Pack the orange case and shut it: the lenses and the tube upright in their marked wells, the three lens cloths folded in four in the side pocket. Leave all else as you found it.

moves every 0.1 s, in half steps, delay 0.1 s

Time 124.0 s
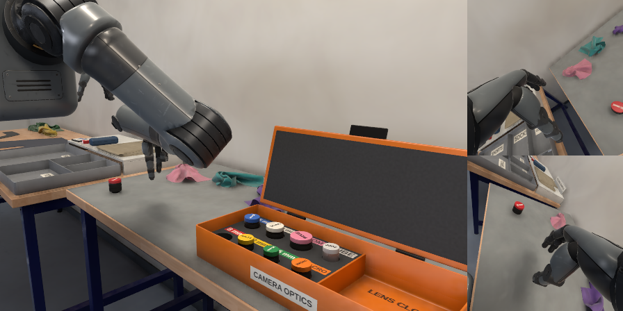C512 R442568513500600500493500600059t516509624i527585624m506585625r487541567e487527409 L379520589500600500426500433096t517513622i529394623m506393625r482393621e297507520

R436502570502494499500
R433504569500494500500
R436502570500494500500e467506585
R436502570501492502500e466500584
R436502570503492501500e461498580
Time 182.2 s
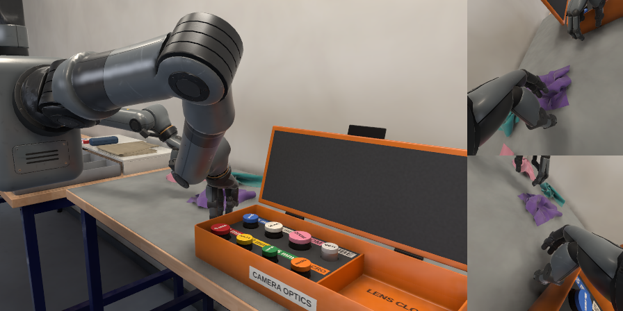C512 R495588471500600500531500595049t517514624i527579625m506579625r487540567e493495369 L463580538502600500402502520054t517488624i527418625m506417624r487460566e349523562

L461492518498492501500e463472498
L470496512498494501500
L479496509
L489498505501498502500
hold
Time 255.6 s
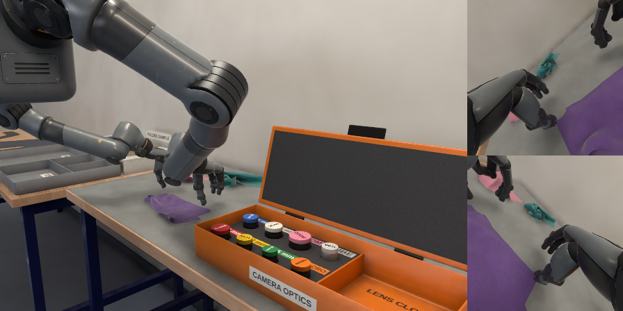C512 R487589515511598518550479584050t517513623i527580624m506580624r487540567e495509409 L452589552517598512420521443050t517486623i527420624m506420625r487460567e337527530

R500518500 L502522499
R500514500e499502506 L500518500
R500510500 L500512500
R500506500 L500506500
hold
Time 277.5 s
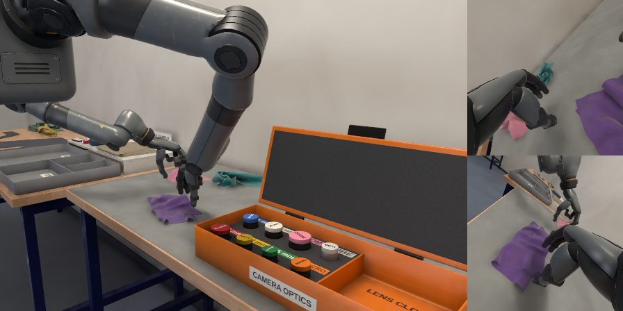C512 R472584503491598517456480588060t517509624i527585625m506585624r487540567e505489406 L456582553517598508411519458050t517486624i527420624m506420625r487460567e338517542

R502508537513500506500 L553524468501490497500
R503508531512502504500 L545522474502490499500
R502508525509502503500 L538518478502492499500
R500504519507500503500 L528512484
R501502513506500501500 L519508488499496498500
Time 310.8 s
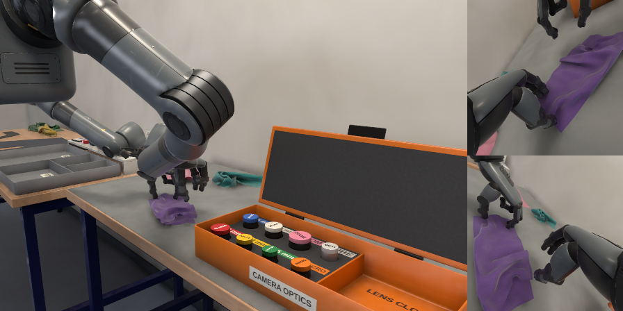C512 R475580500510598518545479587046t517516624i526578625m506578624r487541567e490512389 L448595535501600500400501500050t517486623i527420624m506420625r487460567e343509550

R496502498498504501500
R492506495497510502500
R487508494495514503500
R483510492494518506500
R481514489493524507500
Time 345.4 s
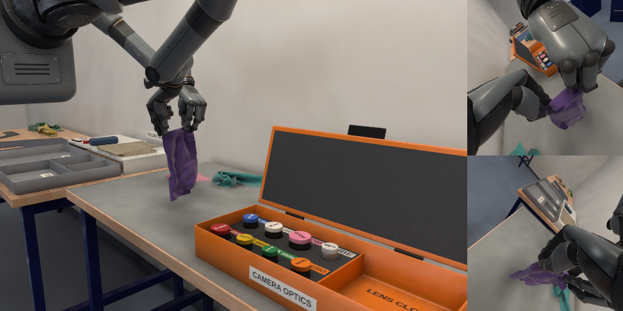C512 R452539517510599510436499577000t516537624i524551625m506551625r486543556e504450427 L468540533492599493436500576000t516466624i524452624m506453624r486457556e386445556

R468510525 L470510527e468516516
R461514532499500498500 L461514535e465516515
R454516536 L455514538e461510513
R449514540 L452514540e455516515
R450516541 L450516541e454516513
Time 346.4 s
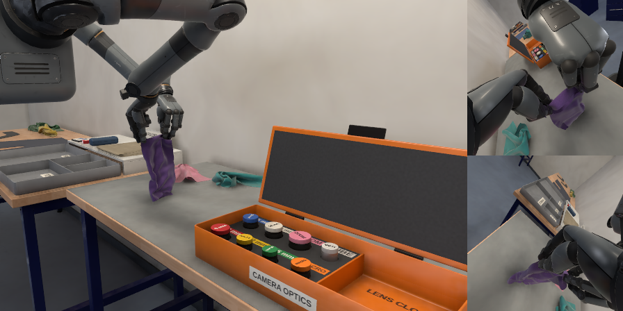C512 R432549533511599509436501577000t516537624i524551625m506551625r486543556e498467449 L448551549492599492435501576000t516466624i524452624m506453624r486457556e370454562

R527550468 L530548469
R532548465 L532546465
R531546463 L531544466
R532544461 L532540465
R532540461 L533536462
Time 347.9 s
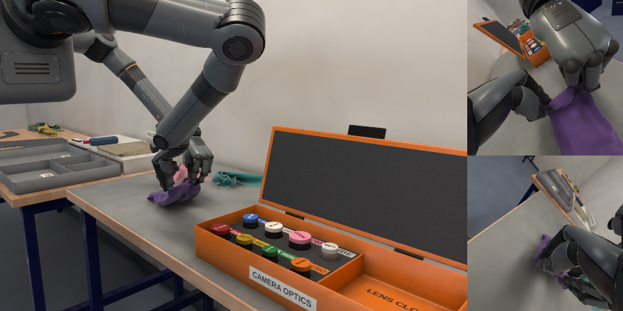C512 R459579503511599509436500577000t516537624i524551625m506551625r486543556e506481416 L476580518492599493436500577000t516466624i524452624m506453624r486457556e400477551

R523508476 L521508477
R515506483 L514506484
R506504491 L507502493
hold
hold
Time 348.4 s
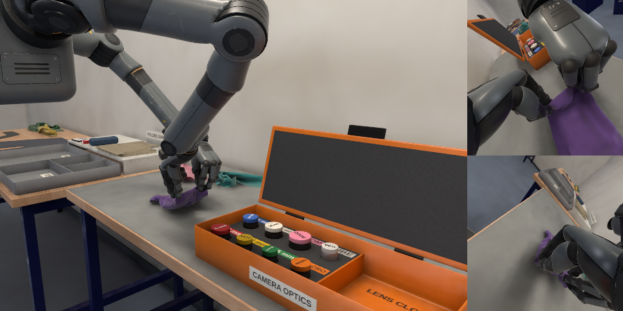C512 R463581498511599509436500577000t516537624i524551625m506551625r486543556e507480412 L480582513492599493436500577000t516466624i524452624m506453624r486457556e404479548

hold
hold
R502502496 L502502496
R505506490 L506506491
R509510485 L509510487
R511512481501500502500 L511510484
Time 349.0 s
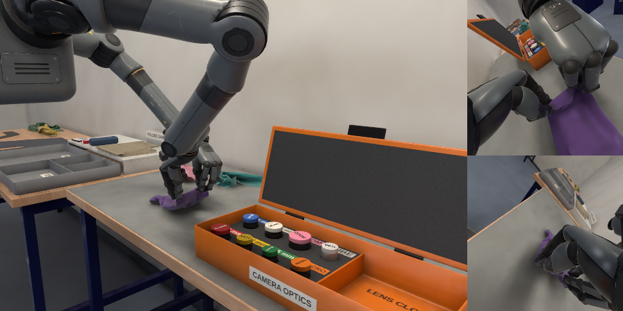C512 R464582496511599509436500577000t516537624i524551625m506551625r486543556e507480411 L481583512492599493436500577000t516466624i524452624m506453624r486457556e405481547

R514512477 L514512477
R515512471 L516514473
R518510469 L518510469
R518504469 L518504469
R518500472 L519498474
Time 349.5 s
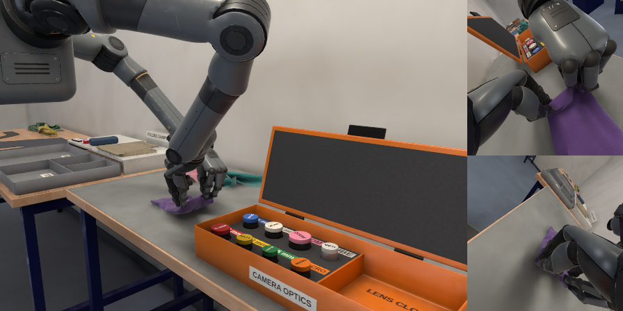C512 R469584489510599509436500577000t516537624i524551625m506551625r486543556e507480405 L485586505492599493436500577000t516466624i524452624m506453624r486457556e409484543

R514500477 L515498479
R511500484 L512500485
R507500488 L507500488
hold
hold
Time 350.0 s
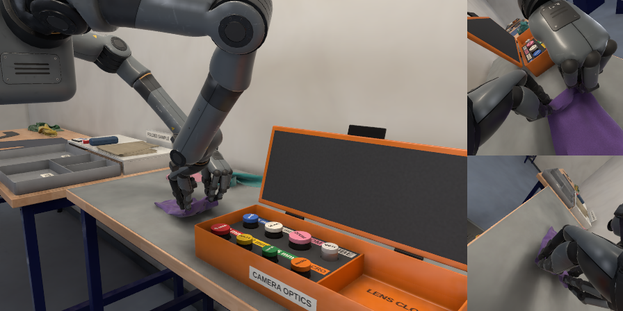C512 R472584485511599509436500577000t516537624i524551625m506551625r486543556e506478402 L488585501492599493436500577000t516466624i524452624m506453624r486457556e412484540

L500500500
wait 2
R497498502 L498496504
R494496506 L494494509
R490492514498502501500 L490490514499502498500
R486488519 L489488519
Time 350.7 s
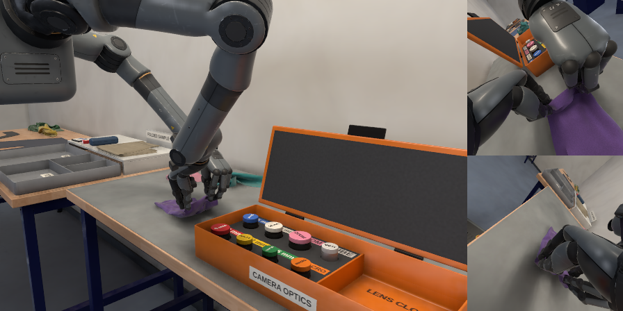C512 R471584486510599509436500577000t516537624i524551625m506551625r486543556e507477403 L487585502492599493436500577000t516466624i524452624m506453624r486457556e410483542

R484486522501504502500 L486486523501504497500
R481486526501504502500 L483486525501504497500
R480488527499502503500 L481488529
R478490528499502503500 L482490531499502498500
R479496530 L480496532
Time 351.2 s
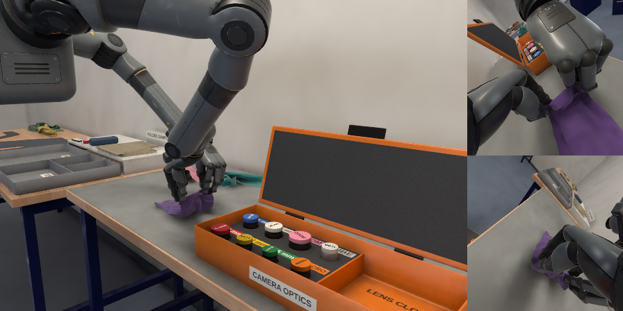C512 R466580493509599509438499578000t516537624i524551625m506551625r486543556e507479408 L483581508494600493438502578000t516466624i524451624m506453624r486457556e405480547

R477500531 L478502533
R476504530 L479506530
R476506530e497516528 L479508530
R478510528e495520529 L479510530
R478514528e494522528 L482512531
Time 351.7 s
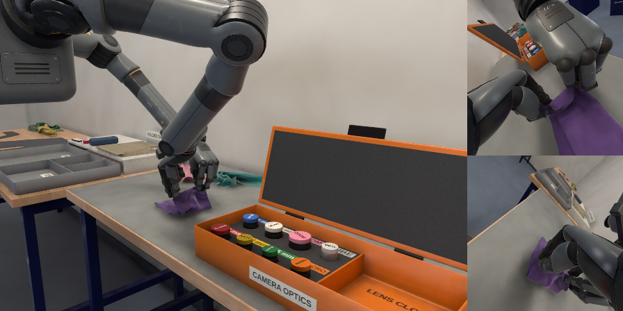C512 R460581501509599509438499579000t516537624i524551625m506551625r486543556e506483415 L477582516494600493438502579000t516466624i524451624m506453624r486457556e400481551

R480518527e492528524 L482518528
R481522526e490530521 L483522525
R484526522e488530522 L485526524
R485526521e488528522 L486524523
R486524519e489526516 L489522519
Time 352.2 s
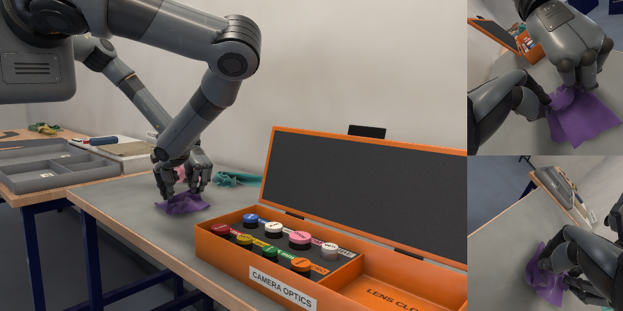C512 R456586508508599508438499579000t516537624i524551625m506551625r486543556e503490422 L473588523494600493438502579000t516466624i524451624m506453624r486457556e396485552

R486518516e490522514 L489518516
R490514511e492516510 L491512513
R493512507e494512506 L495508510
Re497508502 L498504504
L500502500
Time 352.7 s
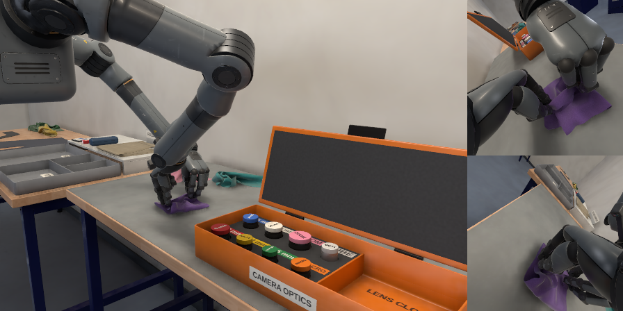C512 R453590512508599509438498579000t516537624i524551625m506551625r486543556e501494425 L470592526494600493438502579000t516466624i524451624m506453624r486457556e395487552

hold
hold
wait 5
R500504500 L500500500502500499500
R500506500 L500502500502500496500
R499510498499500498500 L500508500
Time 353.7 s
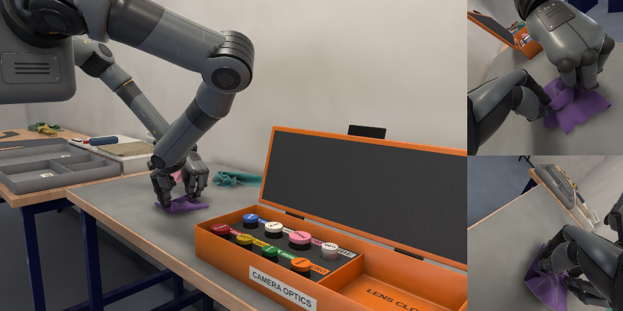C512 R453591512508599509438498579000t516537624i524551625m506551625r486543556e501494425 L470592526495600493438502579000t516466624i524451624m506453624r486457556e395487552

R499514498 L500512500
R499514498 L500510500
R501512497 L501508502
hold
hold
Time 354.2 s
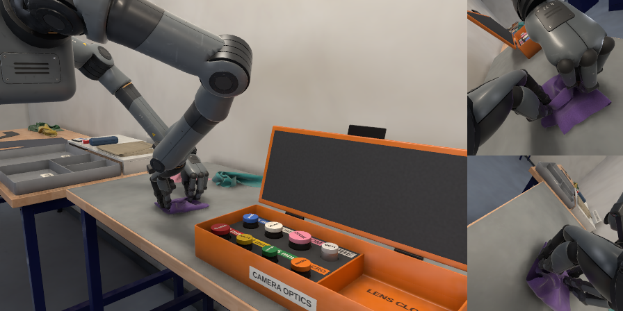C512 R453593512509599509438499579000t515537624i524551625m506550624r486543556e500496425 L470595526496600494438503579000t516466624i524451624m506453624r486457556e395490551

hold
hold
R499502498
hold
R501502497
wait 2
R498504501 L499500503t503479493m500507496
R497504502t503511496i500497499m500501499r500499502 L497500507t502488496i500499500m500498499r500501502
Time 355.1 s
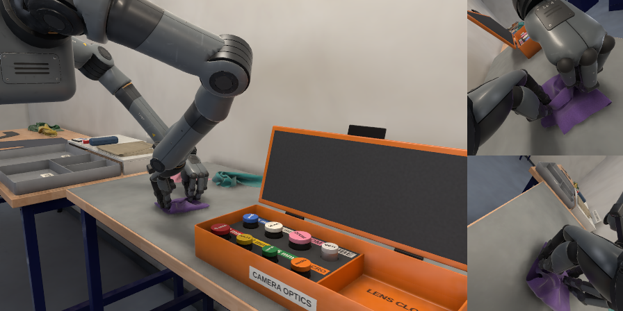C512 R453593512509599508438499579000t515537624i524551625m506550624r486543556e501496425 L470595526496600494438503579000t516466624i524452624m506453624r486457556e395490551

R495502503t502492499i501515501m500517501r500499505 L495502508t501506499i502483502m500480501r500503506
R496502505t501478499i502526500m500522500r500498509 L495502508t501518499i502474501m500467502r500501507
R497500507t501475500m500526500r500499508 L496500505t500523500i503472499m500473500r500501506
R497500507t500482500i502516499m500516500 L495500503t500516500i502477497m500484499r500501505
R496498505t500493500i501507499 L495500503t500506500i501489498
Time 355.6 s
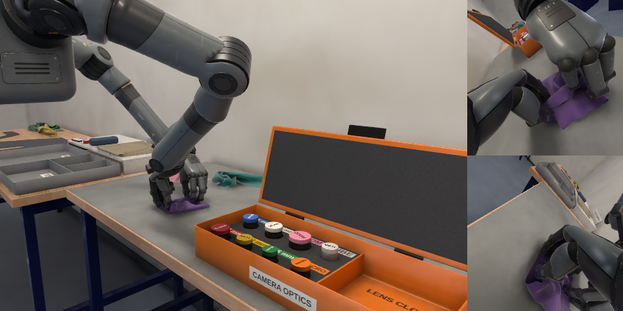C512 R452594513509599508438499579041t517518624i526575625m506575625r487540565e500497427 L469595528496600494438503579042t517483623i526425625m506424625r487459564e394490552

R496498505 L496500505i500498500
R496500505 L496500505r500500501
R496500505 L494500506i500502501
R496500505 L494500506
R494500506 L496500505
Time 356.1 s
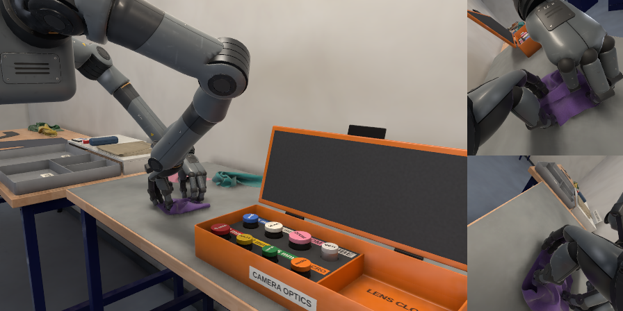C512 R451593515509599508438499579049t517514624i526579625m506579625r487541566e499497428 L468595530496600494438503579049t517486623i527420625m506421625r487460567e393489553

R494500506 L496500505
R496500505 L496500505
R496500505 L496500505
R496500505 L496500505
hold
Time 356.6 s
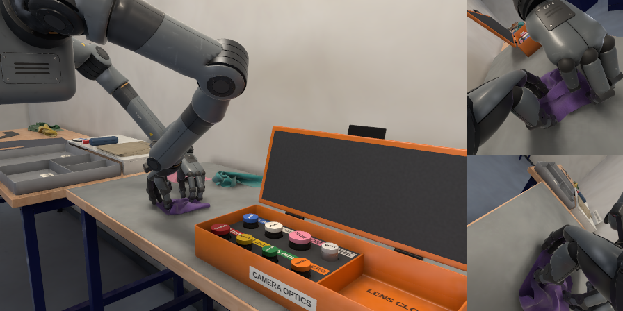C512 R449593516509599508438499579049t517514624i526579625m506579625r487541566e499498430 L467595531496600494438503579049t517485623i527421625m506420625r487460567e392489553

hold
hold
R500496500 L500492500
R500492500 L501484502
R500488500 L502474503
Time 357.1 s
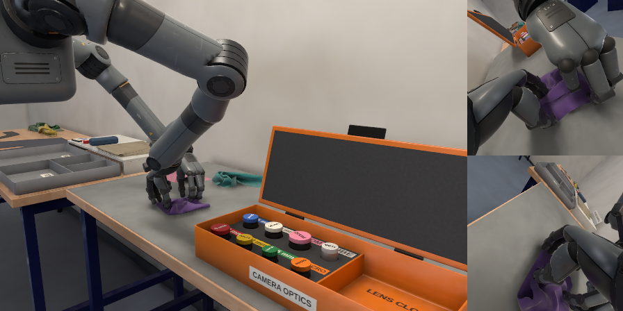C512 R449593516509599508438499579049t517514624i526579625m506579625r487541566e499497430 L467593531496600494438502579049t517485623i527421625m506420625r487460567e391488554

R499484498 L499468503
R499478498 L496462512499496498500
R499476498 L492460524501490497500
R501476497 L484468534500484496500
R501476494 L478476540500482496500
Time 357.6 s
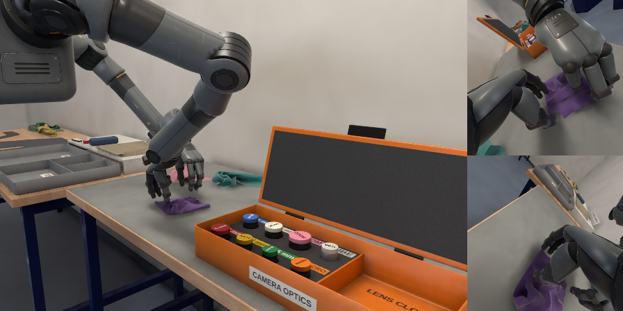C512 R449588516509599508438499579049t517514624i526579625m506579625r487541566e500494429 L466585535498600494435503576049t517485623i527421625m506420625r487460567e388482557

R505478492498502501500 L474480545500480496500
R507480488 L477478546500480496500
R512484485498502501500 L476480544500480496500
R514486484498502501500 L477480541501480494500
R514486481498502501500 L476480544501480494500
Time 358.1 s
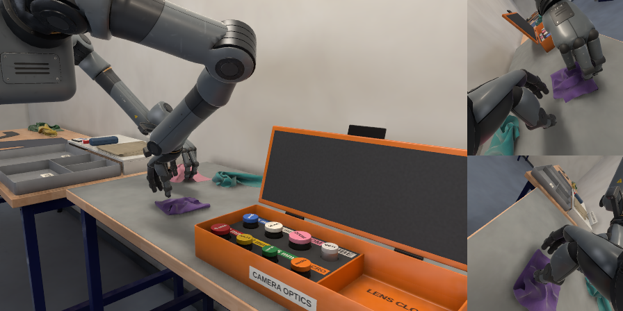C512 R452582513508599507440500580049t517514624i526579625m506579625r487541566e503488426 L459578548504600494421507561049t517485623i527421625m506420625r487460567e372477562

R513488482498502501500 L478480543500480496500
R512490485498502501500 L479482537500482496500
R511492488498502501500 L482486531500486496500
R508492490e505482497 L487490525501490497500
R506494494498500501500 L492492517499492498500
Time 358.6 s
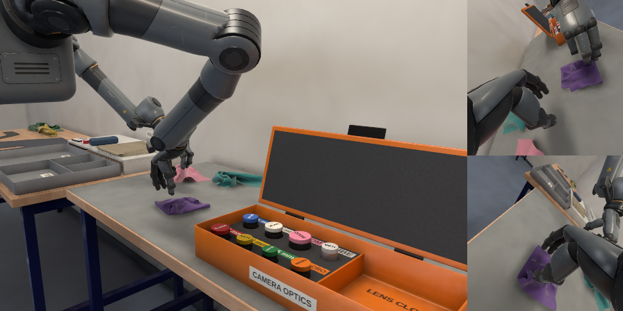C512 R454580509508600506441500581049t517514624i526579625m506579625r487541566e505485423 L454574557509599495413510549049t517485623i527421625m506420625r487460567e363475564

hold
hold
hold
R505500497t500506500i500495500m500495500 L501500494500496500500t500506500i501495500m500495500
R510500494501502502500 L502502489501490502500t500510500i501490500m500490500
